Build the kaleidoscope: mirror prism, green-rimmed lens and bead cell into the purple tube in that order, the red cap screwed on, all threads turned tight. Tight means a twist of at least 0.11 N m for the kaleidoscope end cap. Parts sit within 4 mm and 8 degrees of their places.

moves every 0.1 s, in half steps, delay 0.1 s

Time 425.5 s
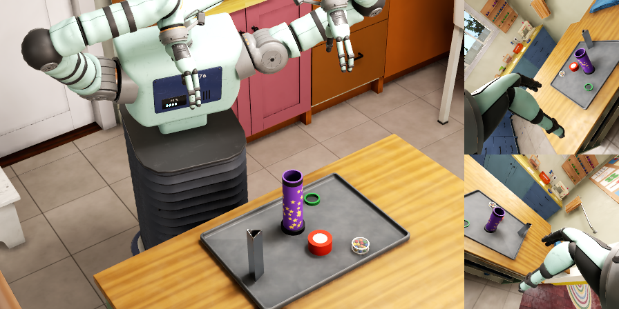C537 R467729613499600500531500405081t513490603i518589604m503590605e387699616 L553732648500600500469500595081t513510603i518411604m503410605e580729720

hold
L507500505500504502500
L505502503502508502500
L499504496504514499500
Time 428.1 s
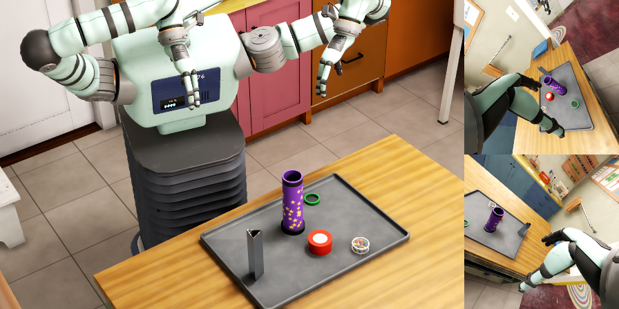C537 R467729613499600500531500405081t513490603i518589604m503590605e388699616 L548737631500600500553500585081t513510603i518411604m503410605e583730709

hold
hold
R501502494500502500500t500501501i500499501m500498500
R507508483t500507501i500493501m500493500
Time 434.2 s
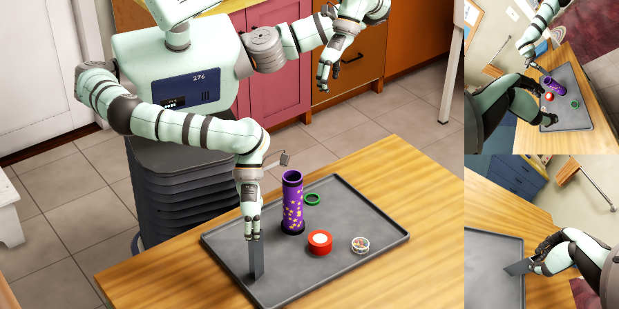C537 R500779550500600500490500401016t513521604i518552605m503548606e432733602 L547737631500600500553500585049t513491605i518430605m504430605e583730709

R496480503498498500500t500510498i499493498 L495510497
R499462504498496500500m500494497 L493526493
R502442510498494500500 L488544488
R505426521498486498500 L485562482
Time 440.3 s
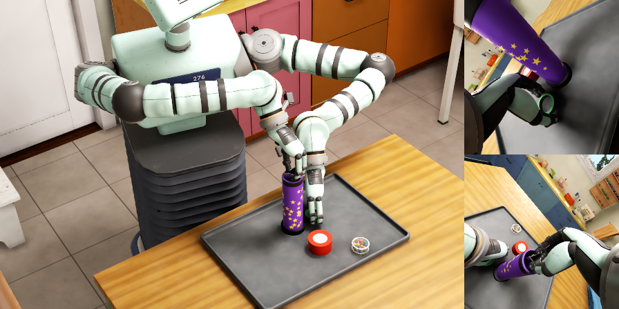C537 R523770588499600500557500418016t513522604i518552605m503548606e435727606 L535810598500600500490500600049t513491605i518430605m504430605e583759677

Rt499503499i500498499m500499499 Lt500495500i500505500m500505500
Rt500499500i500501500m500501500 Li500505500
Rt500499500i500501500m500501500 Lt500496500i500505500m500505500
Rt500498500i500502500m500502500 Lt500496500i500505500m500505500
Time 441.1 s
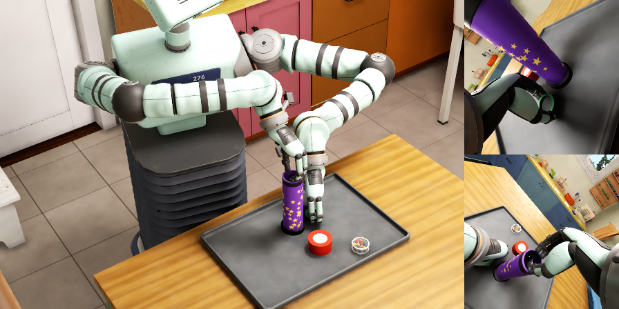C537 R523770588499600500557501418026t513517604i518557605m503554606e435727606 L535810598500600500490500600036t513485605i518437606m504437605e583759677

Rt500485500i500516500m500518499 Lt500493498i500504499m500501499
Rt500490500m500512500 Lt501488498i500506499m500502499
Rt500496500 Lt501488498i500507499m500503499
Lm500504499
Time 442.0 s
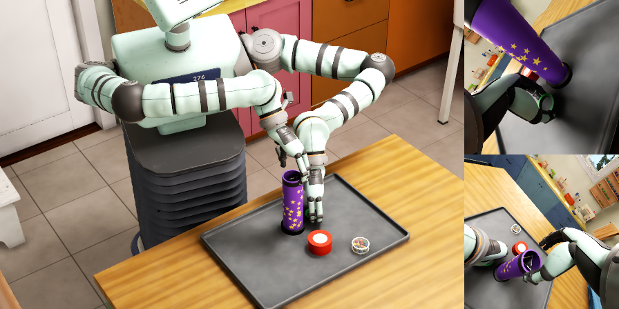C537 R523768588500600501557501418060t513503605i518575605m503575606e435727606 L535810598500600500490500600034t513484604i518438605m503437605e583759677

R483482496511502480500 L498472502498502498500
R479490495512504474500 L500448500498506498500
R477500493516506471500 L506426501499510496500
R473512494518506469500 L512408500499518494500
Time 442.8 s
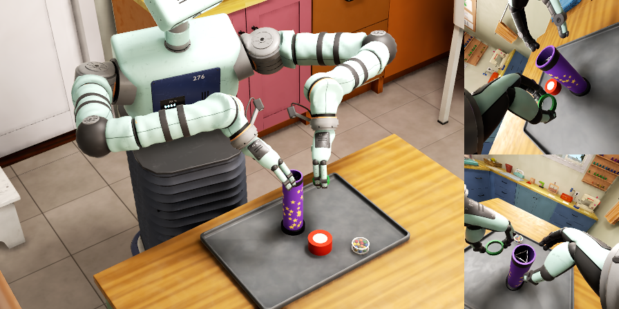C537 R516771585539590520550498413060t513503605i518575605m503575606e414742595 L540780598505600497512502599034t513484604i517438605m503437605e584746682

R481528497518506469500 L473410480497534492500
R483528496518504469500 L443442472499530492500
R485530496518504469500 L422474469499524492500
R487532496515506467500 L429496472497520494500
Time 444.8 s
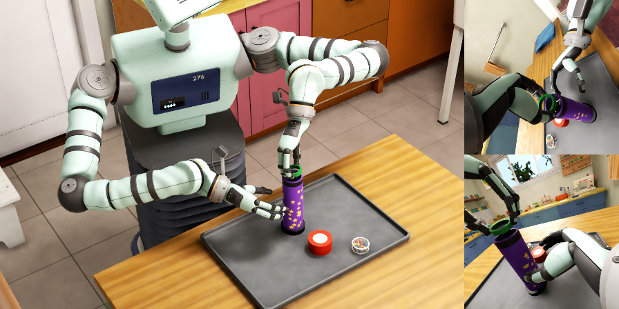C537 R513787584583543535539500408060t513503605i518575605m503575606e395786599 L523767589511599492545502589034t513484604i517438605m503437605e576743666

hold
L498502502501500504500
L500508502503500508500
L500508502
L498506500500500502500
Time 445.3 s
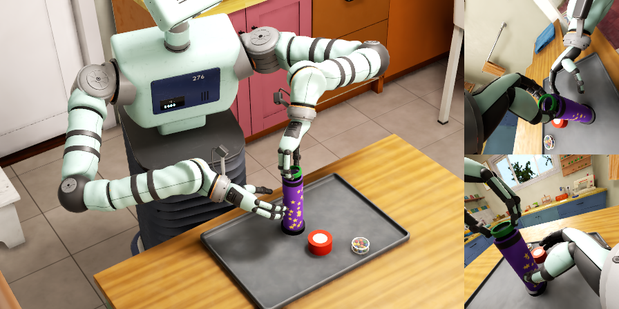C537 R513787584583543535539500408060t513503605i518575605m503575606e395786599 L523768589509599493545502589034t513484604i517438605m503437605e577744666

L496502503
L495500505
L495498505
L494498503
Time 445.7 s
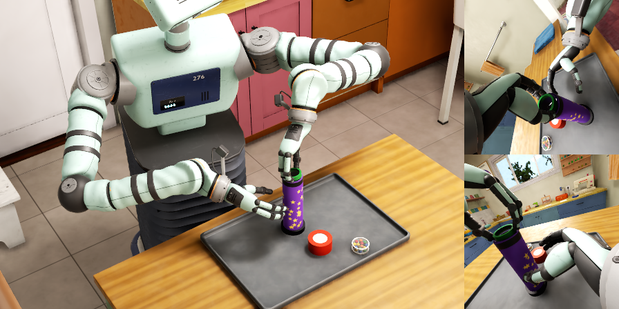C537 R513787584583543535539500408060t513503605i518575605m503575606e395786599 L523770589508599493545503589034t513484604i517438605m503437605e577745667

L496498503
hold
hold
Lt500492499i500506499m500503500
Lt500497500i500502500m500501500
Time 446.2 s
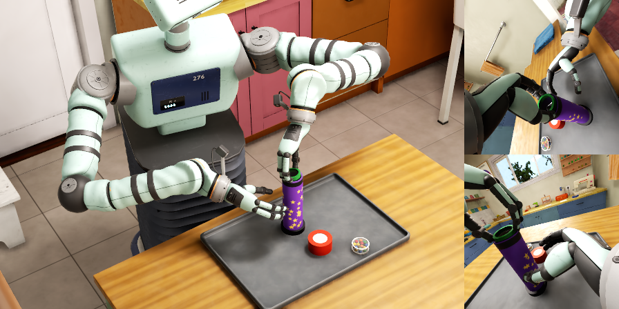C537 R513787584583543535539500408060t513503605i518575605m503575606e395786599 L522770589508599493545503589034t513484604i517438605m503437605e577745666

Lt500501500i500499500m500499500
Lt500501500i500498500m500498500
Lt500502500i500498500m500498500
Lt500502500i500498500m500497500
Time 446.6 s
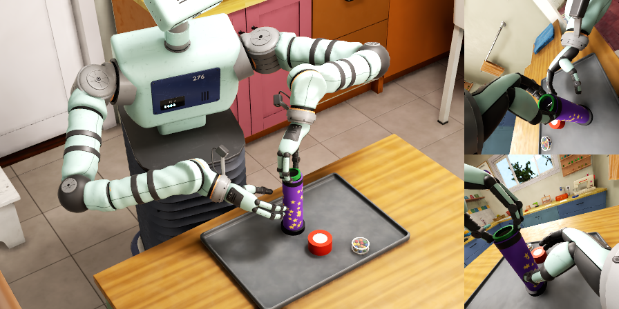C537 R513787584583543535539500408060t513503605i518575605m503575606e395786599 L522770589508599493545503589037t512486604i517437606m503436605e577745666

Lt500505500i500494500m500495500
Lt500505500i500494500m500495500
hold
hold
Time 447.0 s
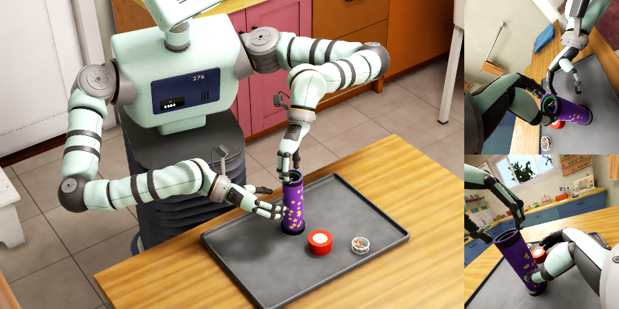C537 R513787584583543535539500408060t513503605i518575605m503575606e395786599 L522770589508599493545503589045t512490605i517432606m503432605e577745666

L498496502
L498486502500502500500
L504478499500504500500
L524478488502508502500
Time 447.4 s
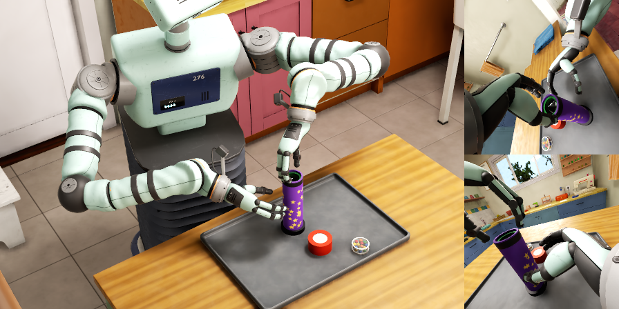C537 R513787584583543535539500408060t513503605i518575605m503575606e395786599 L522768589507599493546502589049t512491605i518430606m503430605e577745666

L545486475502512502500
L567506463502516502500
L580524457502520502500
L584538455504520501500
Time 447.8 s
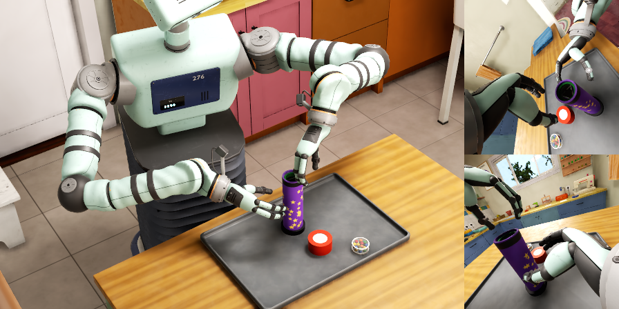C537 R513787584583543535539500408060t513503605i518575605m503575606e395786599 L534768583505600495555501583049t512491605i518430606m503430605e577746666

L580546457504520501500
L573560463502522502500
L564570466502520502500
L552578472502520502500
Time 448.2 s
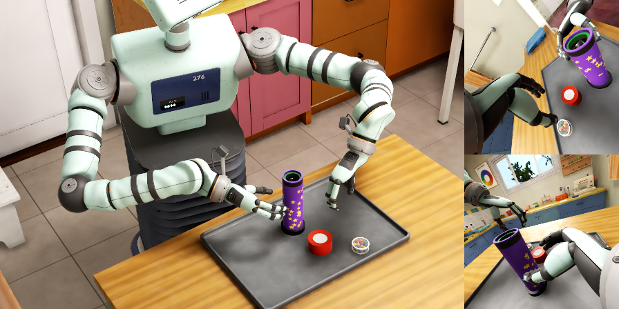C537 R513787584583543535539500408060t513503605i518575605m503575606e395786599 L551780573502600497568501573049t512491605i518430606m503430605e574754661

L541580480502520500500
L526570486502516500500
L513558494502510500500
L504538499502506498500
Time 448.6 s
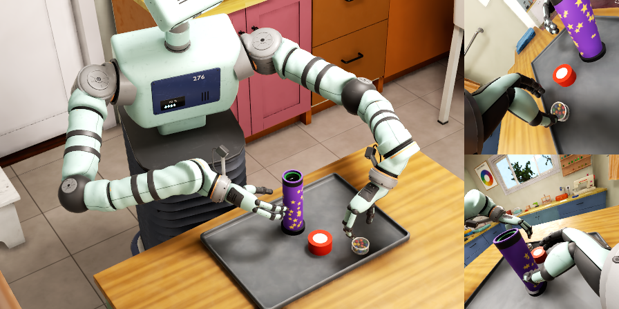C537 R513787584583543535539500408060t513503605i518575605m503575606e395786599 L560797569499600500577501564049t512491605i518430606m503430605e568762654

L500520500500504498500
L498508502
hold
hold
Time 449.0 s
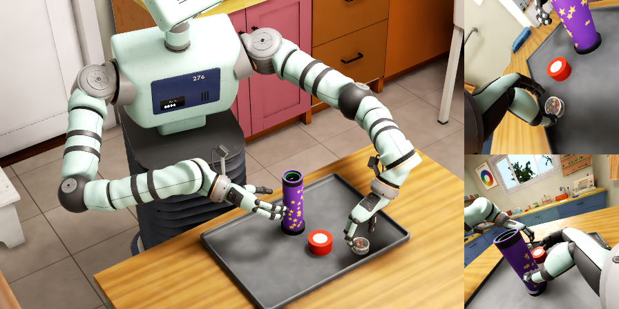C537 R513787584583543535539500408060t513503605i518575605m503575606e395786599 L560802569500600500579500562049t512491605i518430606m503430605e566765652

hold
L496506503
L496516503
L496520503
L498520502
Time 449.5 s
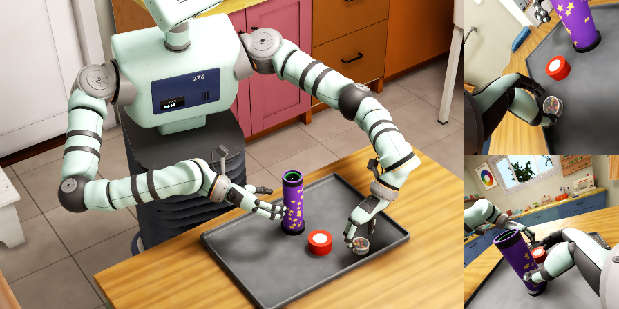C537 R513787584583543535539500408060t513503605i518575605m503575606e395786599 L560804569500600500579500562049t512491605i518430606m503430605e566766652

L499514504
L497506505
hold
L498498502
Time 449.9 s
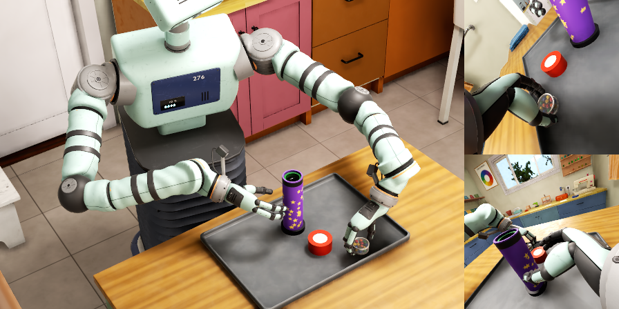C537 R513787584583543535539500408060t513503605i518575605m503575606e395786599 L560808569500600500579500562049t512491605i518430606m503430605e566768653

hold
hold
Lt500496500i500502500m500503500
Lt500494500i500504500m500505500
Li500504500m500505500
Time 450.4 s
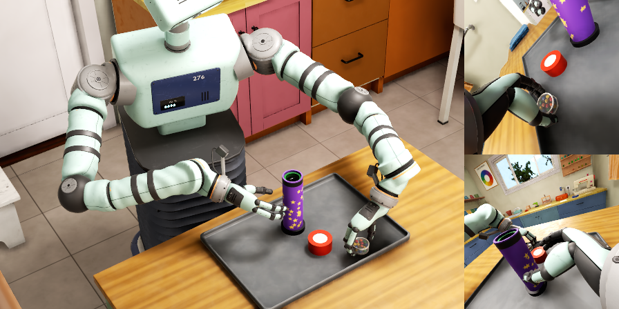C537 R513787584583543535539500408060t513503605i518575605m503575606e395786599 L560808568500600500579500562048t512491605i518430606m503431605e566768652

Lt500495500i500505500m500505500
Lt500496500i500505500m500505500
Lt500496500i500506500m500505500
Lt501500500i500501500m500501500
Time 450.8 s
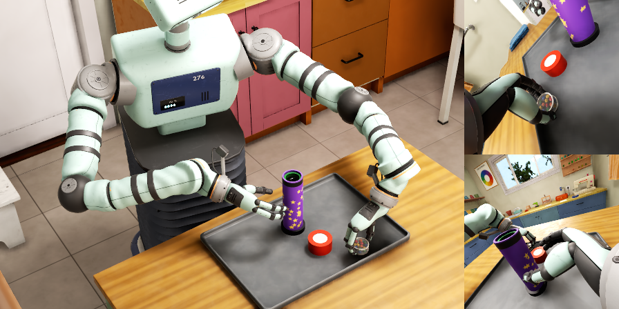C537 R513787584583543535539500408060t513503605i518575605m503575606e395786599 L560808568500600500579500562037t512485605i517436606m503437605e566768652

Lt501494499i500503499m500501499
Lt501488498i500507499m500503499
Lt501484497i500510498m500504499
L497494505m500505499
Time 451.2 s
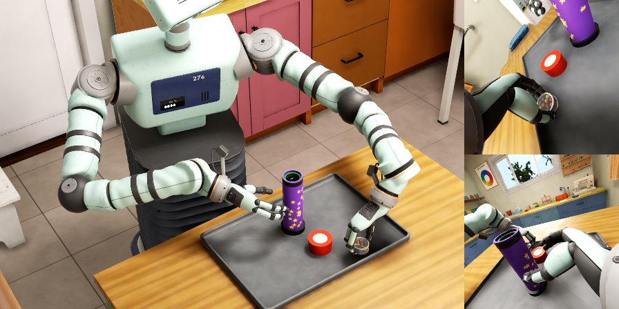C537 R513787584583543535539500408060t513503605i518575605m503575606e395786599 L560808568500600500579500562035t513485604i518437605m503438605e566768652

L497486505t501484497i500511498m500506499
L496474503
L493456505
L487436508500498498500i499510498e507468503
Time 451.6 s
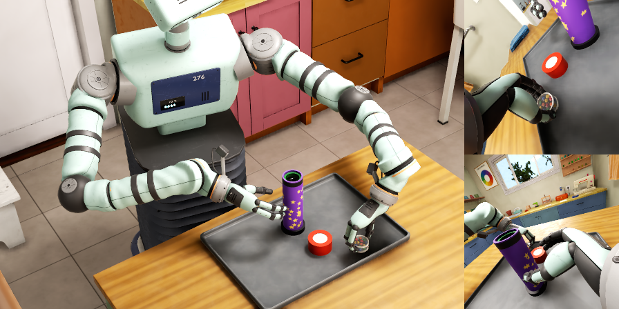C537 R513787584583543535539500408060t513503605i518575605m503575606e395786599 L560806569500600500579500562033t513484605i518438605m503438605e566767652

L478420514497496496500e516462512
L468410519495492497500e521462519
L461406524495492497500
L456410527495492497500
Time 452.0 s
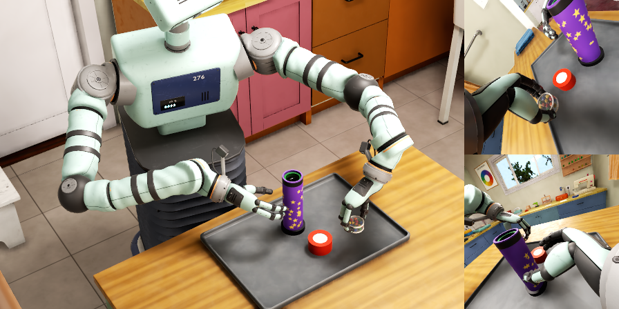C537 R513787584583543535539500408060t513503605i518575605m503575606e395786599 L556790571503600498577499564033t513484605i518438605m503438605e571760656

L448418530495492497500
L438426534495494497500
L427438539495494497500
L421450542496494499500
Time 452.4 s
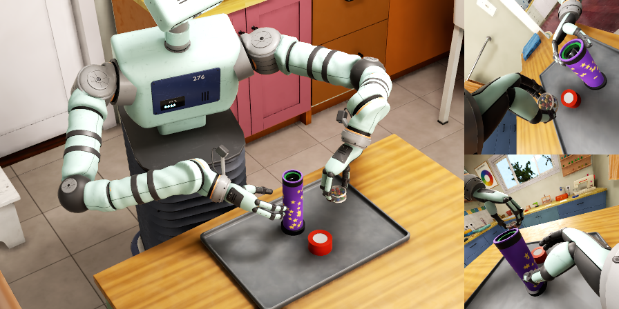C537 R513787584583543535539500408060t513503605i518575605m503575606e395786599 L545773577506600494573499569033t513484605i518438605m503438605e574751662

L423460542498494498500
L431470539498494498500
L442482531498494498500
L455490525498496498500t500484496m501506498
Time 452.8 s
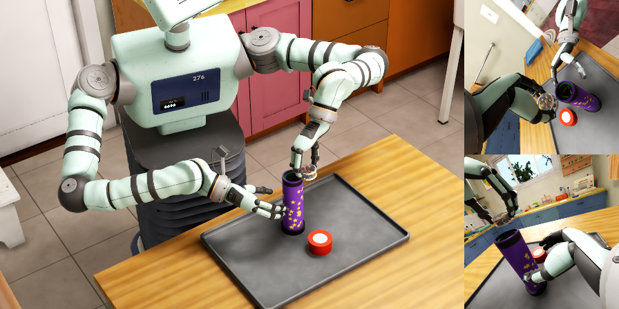C537 R513787584583543535539500408060t513503605i518575605m503575606e395786599 L529764586509599492569500572033t513484605i518438605m503438605e576745665

L472500516498498498500
L485508508
hold
hold
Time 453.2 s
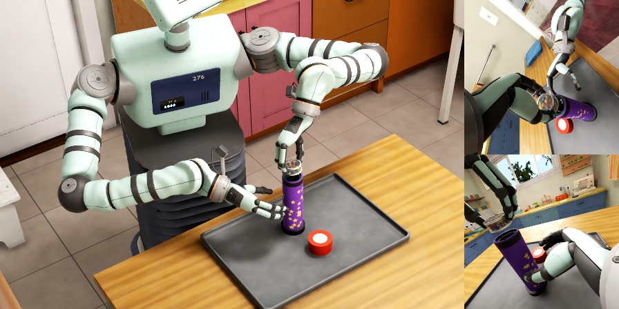C537 R513787584583543535539500408060t513503605i518575605m503575606e395786599 L523765589511599490567500574033t512484604i518438605m503438605e576744665

hold
L498504502
L500512502498500500500
L500512502
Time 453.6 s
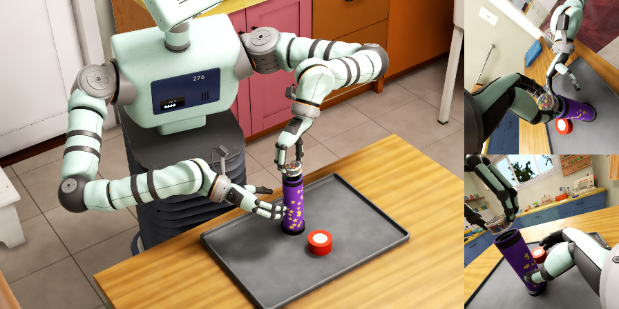C537 R513787584583543535539500408060t513503605i518575605m503575606e395786599 L523765589510599491567500574033t512484604i518438605m504438605e576745665

L498510502
L495504505
L493500507
L497498505505500503500
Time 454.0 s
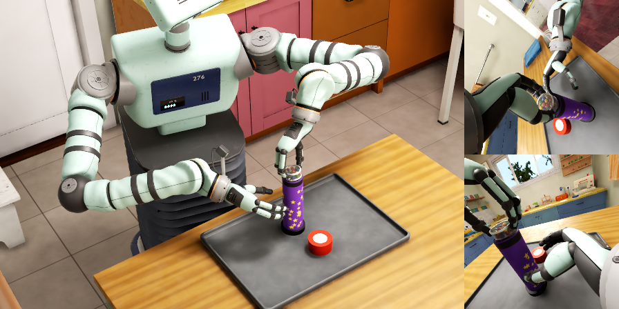C537 R513787584583543535539500408060t513503605i518575605m503575606e395786599 L523768589510599490567501574033t512484604i518438605m504438605e576747666

L500500500509500509500
L502502498512500512500
L504502497512500514500
L502500498
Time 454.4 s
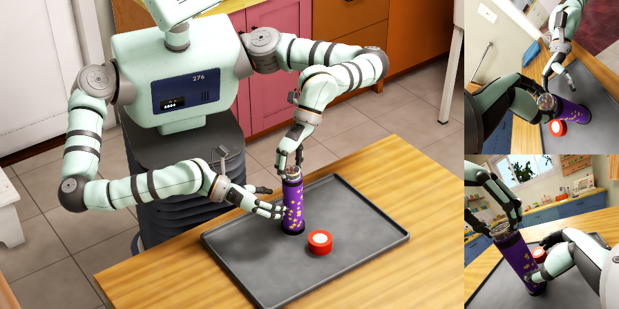C537 R513787584583543535539500408060t513503605i518575605m503575606e395786599 L522769589505600496567500574033t512484604i518438605m504438605e576747665

hold
hold
Lt501488498i499508499m500504499
Lt500496500i500503500m500502500
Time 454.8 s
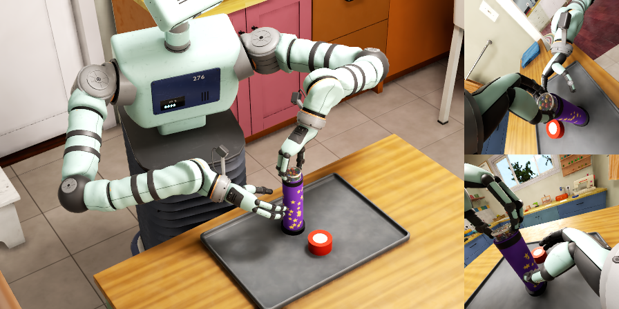C537 R513787584583543535539500408060t513503605i518575605m503575606e395786599 L523769589501600499567500574033t512484604i518438605m504438605e576748664

Lt500501500i500499500m500499500
Lt500501500i500499500m500499500
Lt500501500i500498500m500498500
Lt500502500i500498500m500497500
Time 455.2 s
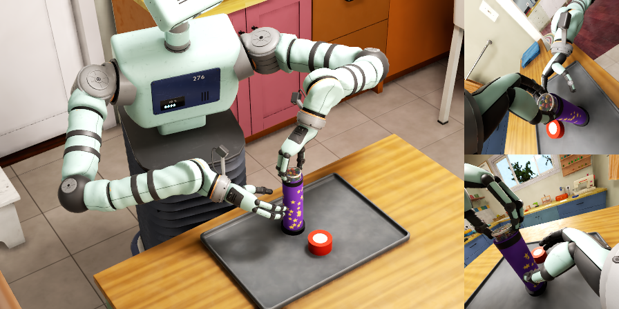C537 R513787584583543535539500408060t513503605i518575605m503575606e395786599 L523769589501600499567500574036t512486605i518437606m503437606e576748664

Lt500505500i500494500m500494500
Lt500510500i500490500m500489500
Lt500513500i500487500m500487500
hold
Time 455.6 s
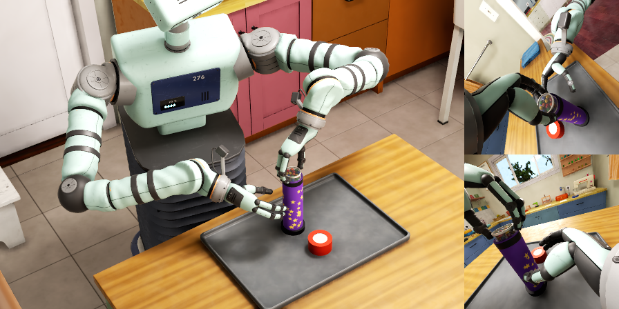C537 R513787584583543535539500408060t513503605i518575605m503575606e395786599 L523769589501600499567500574047t512490605i518431606m503431606e576748664

Lt501506500
hold
L498496502
L498488502
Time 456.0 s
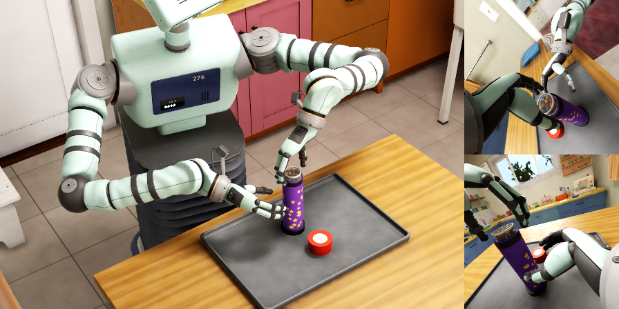C537 R513787584583543535539500408060t513503605i518575605m503575606e395786599 L523769589501600499567500574067t513500605i518421606m503421606e576748664

L502480498500498500500
L514484484
L527496467500496500500
L537520454500496500500
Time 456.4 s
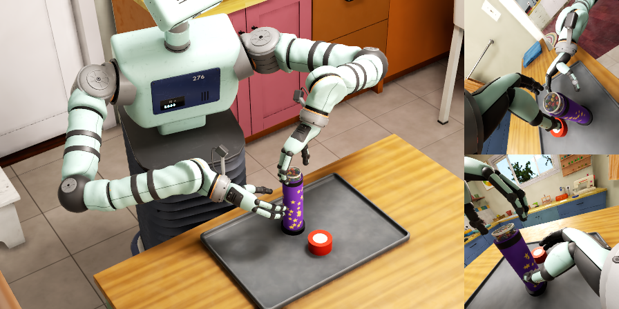C537 R513787584583543535539500408060t513503605i518575605m503575606e395786599 L525767586501600499566500575067t513501605i518421606m503421606e575747664

L542546447500494500500
L537566454500494500500
L529578463500494500500
L520580475500494500500
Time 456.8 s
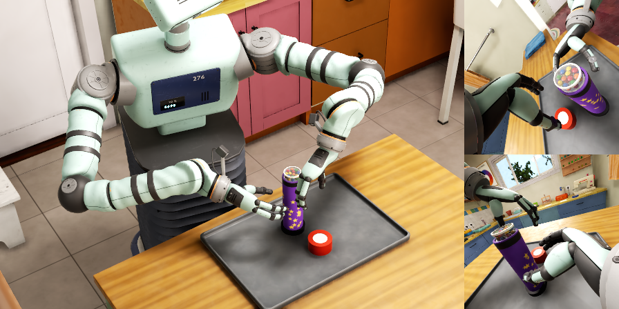C537 R513787584583543535539500408060t513503605i518575605m503575606e395786599 L534779575500600500563500577067t513501605i518421606m503421606e573753659

L516576483
L509566491500496498500
L503552495
L500532498498498500500
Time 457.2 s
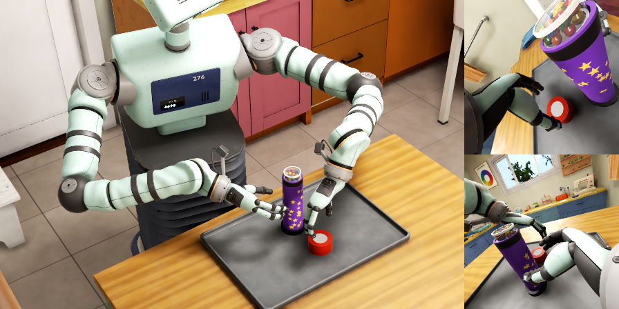C537 R513787584583543535539500408060t513503605i518575605m503575606e395786599 L537795572500600501561499579067t513501605i518421606m503421606e572762658

L498518500
L498506502
hold
hold
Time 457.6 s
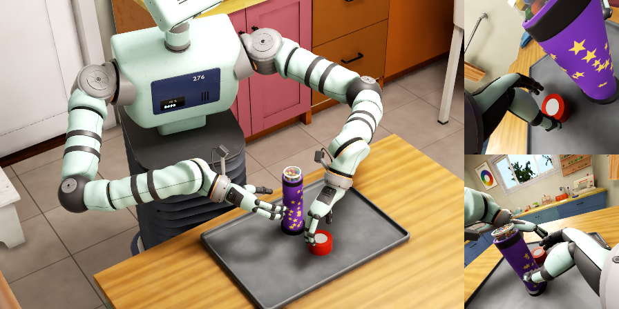C537 R513787584583543535539500408060t513503605i518575605m503575606e395786599 L537799571500600500560500580067t513501605i518421606m503421606e572765659

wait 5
L500510502
L500522502
L498526502
L496526503
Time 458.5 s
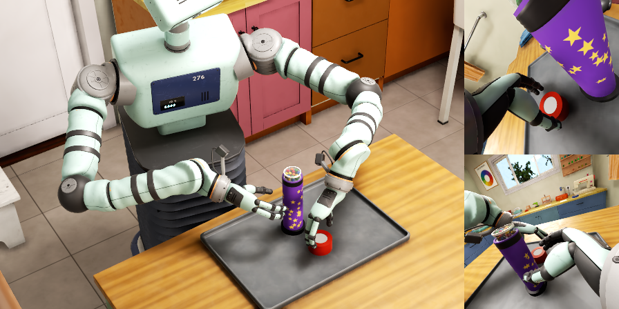C537 R513787584583543535539500408060t513503605i518575605m503575606e395786599 L537802571500600500560500580067t513501605i518421606m503421606e572766659

L498518502
L498510502
hold
hold
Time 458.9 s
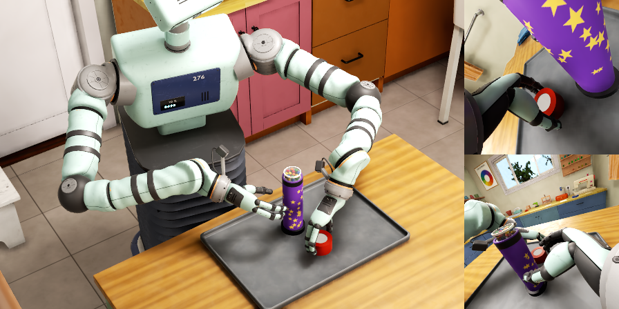C537 R513787584583543535539500408060t513503605i518575605m503575606e395786599 L537807571500600500560500580067t513501605i518421606m503421606e572769659

hold
Lt500496500i500503500m500505500
hold
hold
Lt500496500i500503500m500505500
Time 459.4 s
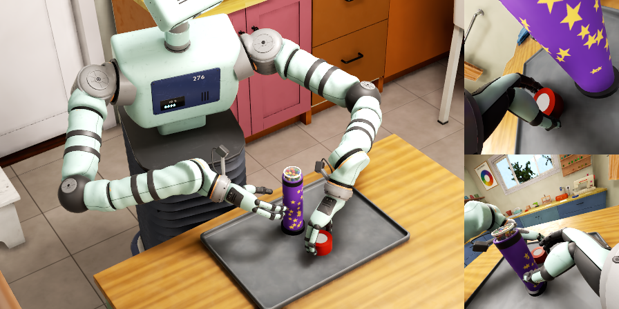C537 R513787584583543535539500408060t513503605i518575605m503575606e395786599 L537807571500600500560500580062t513498605i518423606m503425606e572769659

Lt500496500i500503500m500505500
Lm500505500
Lt500496500i500503500m500505500
Lt500501500i500503500m500500499
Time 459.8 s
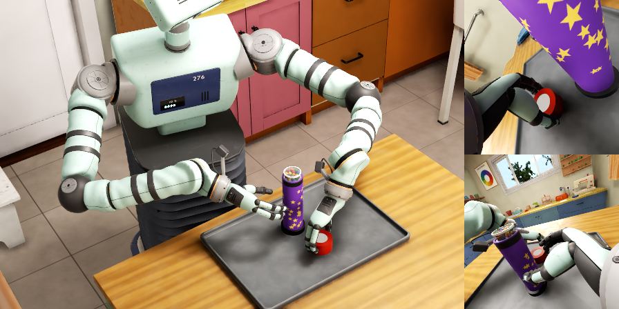C537 R513787584583543535539500408060t513503605i518575605m503575606e395786599 L537807571500600500560500580053t513494605i518427606m503430606e572769659

Li500503500
Li500503500
Li500504500
hold
Lt500498500i500501500
Lt500491500i500503499m500502500
